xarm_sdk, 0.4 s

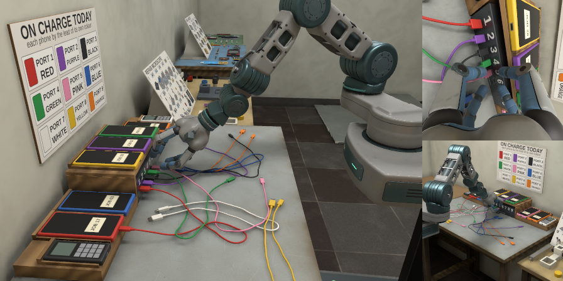R 673 4 66, 75 7 -66, 41 -83 38, 40, tips 0 -30 157, 30 0 158, 0 29 158, -29 0 158. Base. Camera 433 862 530, 11 -90 -42, -99 -12 0
arm.set_servo_cartesian([672.7, 4.0, 65.9, 149.8, -40.3, 47.3])
arm.set_gripper_position(213)
arm.move_thumb(0.0, -29.9, 157.4)
arm.move_index(30.1, 0.0, 157.7)
arm.move_middle(0.0, 29.3, 157.6)
arm.move_ring(-29.5, 0.0, 157.5)
base.move(0.0, 0.0, 0.0)

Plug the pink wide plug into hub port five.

arm.set_servo_cartesian([665.4, 6.7, 63.9, 139.9, -34.1, 59.3])
arm.set_gripper_position(212)
arm.move_thumb(0.0, -30.7, 157.6)
arm.move_index(29.4, 0.0, 157.5)
arm.move_middle(0.0, 29.4, 157.5)
arm.move_ring(-29.2, 0.0, 157.9)
